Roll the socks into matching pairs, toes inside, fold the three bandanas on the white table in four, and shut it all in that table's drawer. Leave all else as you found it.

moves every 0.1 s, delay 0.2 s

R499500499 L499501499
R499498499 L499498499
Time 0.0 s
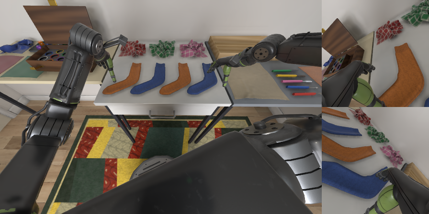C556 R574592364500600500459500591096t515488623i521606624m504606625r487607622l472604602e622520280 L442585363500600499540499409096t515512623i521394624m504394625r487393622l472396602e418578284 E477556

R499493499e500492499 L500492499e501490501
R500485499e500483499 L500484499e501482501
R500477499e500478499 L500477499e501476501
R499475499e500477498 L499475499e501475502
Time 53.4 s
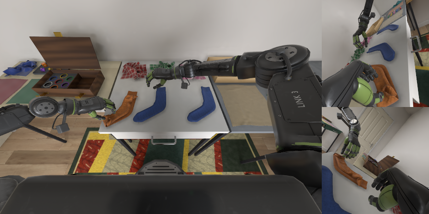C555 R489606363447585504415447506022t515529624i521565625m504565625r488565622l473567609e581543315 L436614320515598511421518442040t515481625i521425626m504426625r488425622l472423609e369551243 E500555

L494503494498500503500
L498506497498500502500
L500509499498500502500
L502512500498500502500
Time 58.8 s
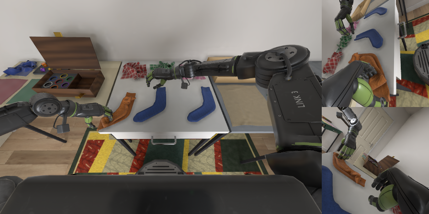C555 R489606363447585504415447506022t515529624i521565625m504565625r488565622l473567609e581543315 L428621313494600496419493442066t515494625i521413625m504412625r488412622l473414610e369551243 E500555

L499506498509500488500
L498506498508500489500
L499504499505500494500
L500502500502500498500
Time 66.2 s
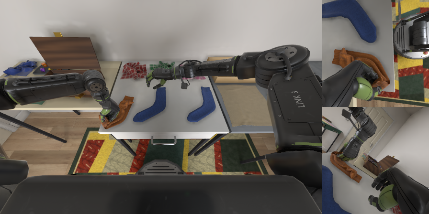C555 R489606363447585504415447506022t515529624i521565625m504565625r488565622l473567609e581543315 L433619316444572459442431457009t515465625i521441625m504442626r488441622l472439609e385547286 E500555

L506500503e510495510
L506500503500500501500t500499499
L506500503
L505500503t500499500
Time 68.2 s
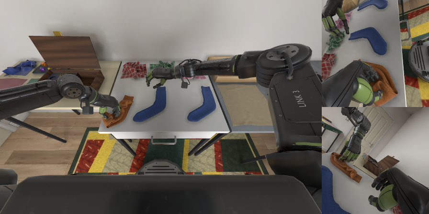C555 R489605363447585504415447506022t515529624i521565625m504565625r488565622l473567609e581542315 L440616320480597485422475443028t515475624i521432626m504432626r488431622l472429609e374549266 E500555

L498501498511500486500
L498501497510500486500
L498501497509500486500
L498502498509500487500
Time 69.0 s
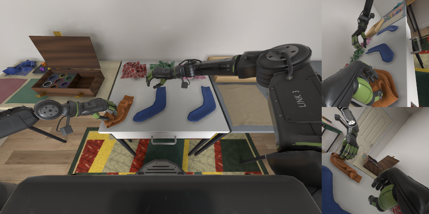C555 R489605363447585504415447506022t515529624i521565625m504565625r488565622l473567609e581542315 L439616320520597513422524443028t515475624i521432626m504432626r488431622l472429609e369551243 E500555

hold
hold
hold
hold
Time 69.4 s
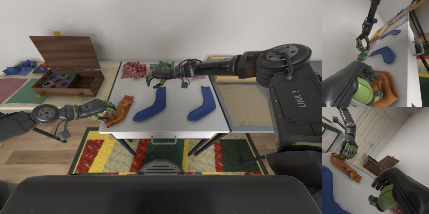C555 R489605363447585504415447506022t515529624i521565625m504565625r488565622l473567609e581542315 L439616320526595519424533444028t515475624i521432626m504432626r488431622l472429609e369551241 E500555

L502498500498499502500t500510500i500490500m500490500r500490500l500490500
L503495500497497504500t500513500i500487500m500487500r500489500l500487500
L504493501496496505500r500489500
L504492502494495506500
L503492502493494508500
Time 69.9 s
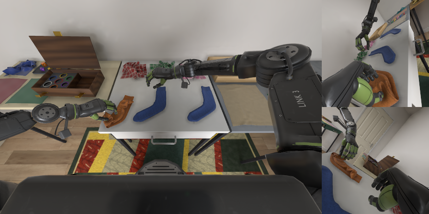C555 R489605363447585504415447506022t515529624i521565625m504565625r488565622l473567609e581542315 L439615320523596517424529442043t515482624i521424626m504424626r488423622l472421610e369551241 E500555

L502493502493492509500
L502493502493492508500
L501495501495493506500e501496511
L501497500497496503500
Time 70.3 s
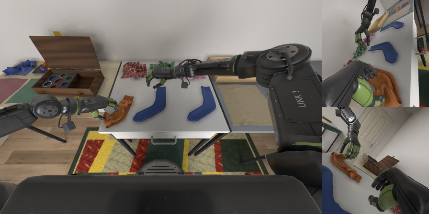C555 R489605363447585504415447506022t515529624i521565625m504565625r488565622l473567609e581542315 L439612321511599510427515433054t515488624i521419626m504419626r488418622l472417609e369551245 E500555

L501500499499499501500
L501501499
hold
Lt500496500i500504500m500504500r500504500l500504500
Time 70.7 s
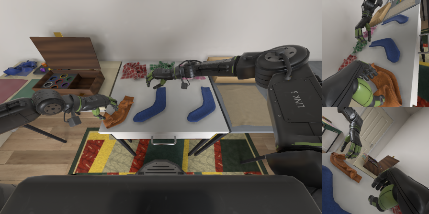C555 R489606363447585504415447506022t515529624i521565625m504565625r488565622l473567609e581543315 L439612321505600505431507428054t515488624i521419626m504419626r488418622l472417609e369551247 E500555

L499501495500499500500t500494500i500502500m500502500
L496501492500498500500t500497500i500503500m500503500
L495502489501497500500t500494500i500502500
L494502489501496500500t500501500
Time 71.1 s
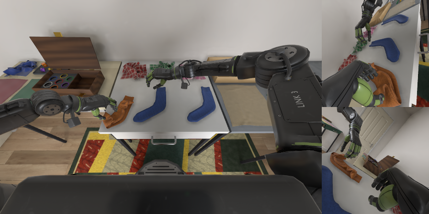C555 R489606363447585504415447506022t515529624i521565625m504565625r488565622l473567609e581543315 L439612320505600505432507427047t515484624i521421626m504421626r488421622l472420609e369551247 E500555

L494503489500495500500t500501500i500501500
L495504491500495500500
L497505494501497499500
L499507496501498499500
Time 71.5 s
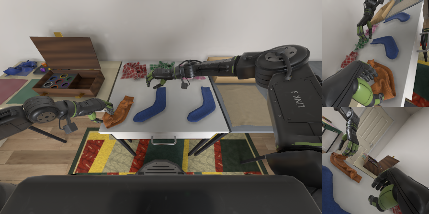C555 R489606363447585504415447506022t515529624i521565625m504565625r488565622l473567609e581543315 L436612316505600506437508423046t515483624i521423626m504422626r488422622l472420609e369550240 E500555

L499510497
L500512498
L501513499501500500500
L501513499
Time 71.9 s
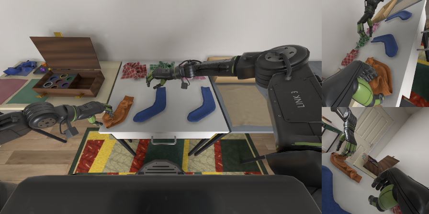C555 R489606363447585504415447506022t515529624i521565625m504565625r488565622l473567609e581543315 L435616315506600507439509422046t515484624i521423626m504422626r488422622l472420609e369550238 E500555

L500512499
L501511499
L501507499
hold
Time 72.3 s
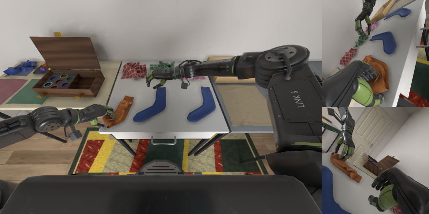C555 R489606363447585504415447506022t515529624i521565625m504565625r488565622l473567609e581543315 L435621315506600508439510422046t515484624i521423626m504422626r488422622l472420609e369551239 E500555

hold
hold
L501502500t500488500i500512500m500512500r500512500l500511500
L502503501499499501500
L503502502497499503500t500488500i500513500m500513500r500513500l500511500
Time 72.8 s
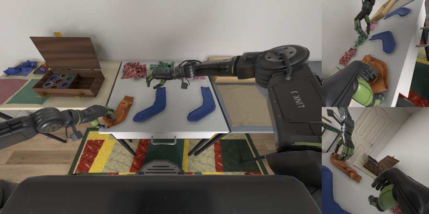C555 R489606363447585504415447506022t515529624i521565625m504565625r488565622l473567609e581543316 L435622315506599508439510422046t515484624i521423626m504423626r488422622l472421609e369551239 E500555

L504501502495500504500t500496500m500506500
L504500503492500506500t500497500i500505500m500505500r500504500l500505500
L504500503491500507500t500496500
L504500503490500508500t500495499i500504499r500506500l500507500
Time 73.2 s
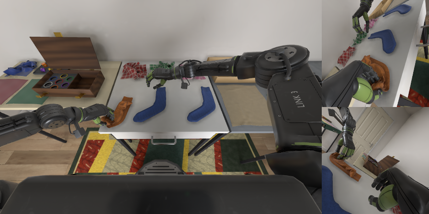C555 R489606363447585504415447506022t515529624i521565625m504565625r488565622l473567609e581543316 L436621316502600503439504421020t515472625i521437626m504436625r487437622l472433610e369551243 E500555

L504500504489500509500t501489497i500507498m500503499r500507500l501507500
L505500504488500510500t501488497i500508498m500504499r500507500l501507500
L505499504487500510500t500492498i500505499e509495537
L505499504487499510500t500496499
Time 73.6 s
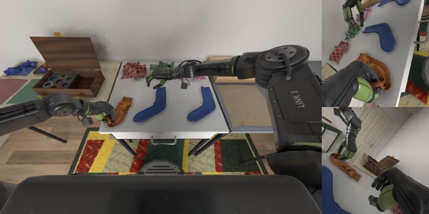C555 R489606363447585504415447506022t515529624i521565625m504565625r488565622l473567609e581543315 L436621317490599487440484422011t516466624i521442625m504439625r487443622l472441610e370552254 E500555

L505499504487498510500t500498499r500502499l500501500
L505499503487498510500t500499500i500502500l500501500
L504498503487498510500t500499500
L504497503487498510500t499500500i500501500
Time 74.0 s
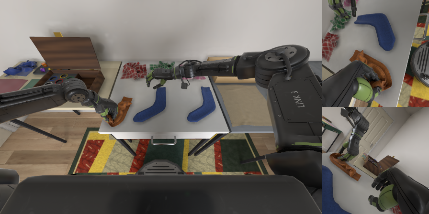C555 R489606363447585504415447506022t515529624i521565625m504565625r488565622l473567609e581543315 L437620318477592468445460426009t516466624i521443625m504441625r487446622l473444610e375551269 E500555

L504497503487498510500r500501500l500501500
L504498503488498509500
L504498503489497508500t500499500m500500501r500501500
L504498504490497507500
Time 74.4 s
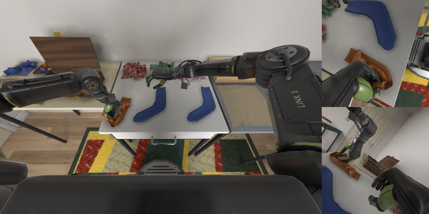C555 R489606363447585504415447506022t515529624i521565625m504565625r488565622l473567609e581543315 L438618319465580450455439435010t515467624i521443625m504442625r487447621l473445610e382549282 E500555

L504499504492498506500
L504500503496498503500m500501500r500501500l500501500
L503500502499498501500
hold
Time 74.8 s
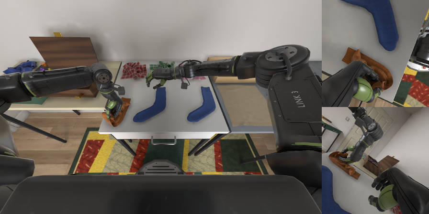C555 R489606363447585504415447506022t515529624i521565625m504565625r488565622l473567609e581543315 L439617321461568439463427442010t515468624i521443625m504441626r487447621l473445610e389549291 E500555

hold
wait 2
L501501501500498500500
L502501502500496500500
L503500503501494500500
